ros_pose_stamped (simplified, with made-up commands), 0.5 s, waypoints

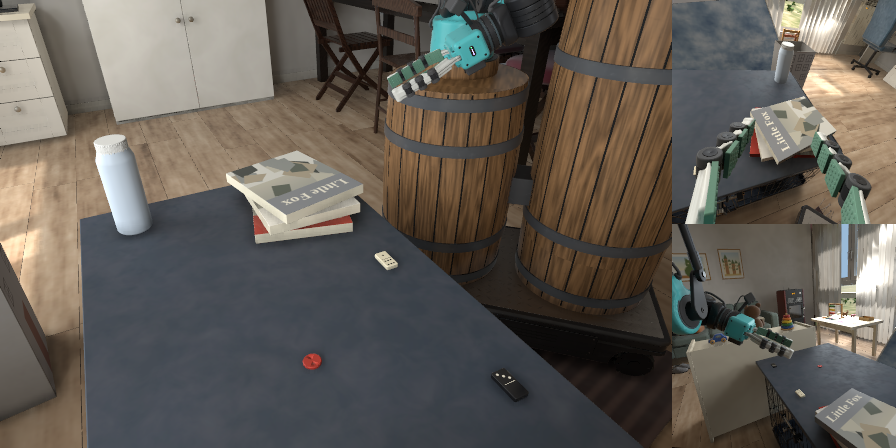R 274 441 300, 82 29 -49, 34 -94 1, 74. Camera 88 1315 545, 29 -80 -53, -94 -33 -3
pose: {position: {x: 0.2740, y: 0.4411, z: 0.3000}, orientation: {x: -0.851, y: -0.151, z: -0.496, w: 0.080}}
gripper: {position: 0.0743}

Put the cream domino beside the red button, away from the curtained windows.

pose: {position: {x: 0.2686, y: 0.4845, z: 0.3119}, orientation: {x: -0.766, y: -0.065, z: -0.637, w: 0.056}}
